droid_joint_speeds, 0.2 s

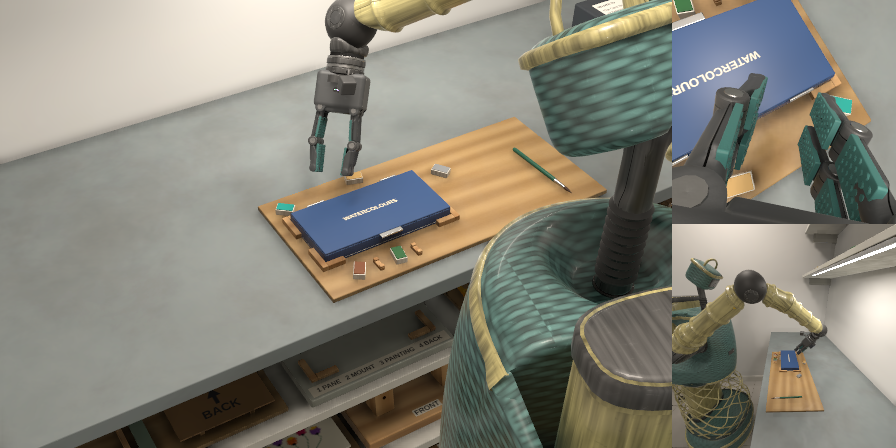R joints 129 1 41 86 0 -71 61, 655 165 848, -53 27 -80, 46 89 -1, 39. Torso joints 418. Camera -638 466 1827, 75 -18 -64, -23 -97 -1

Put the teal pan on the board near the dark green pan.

[-0.28, -0.29, 0.19, -0.43, 0.16, -0.30, 0.01, 0.65, 0.002]
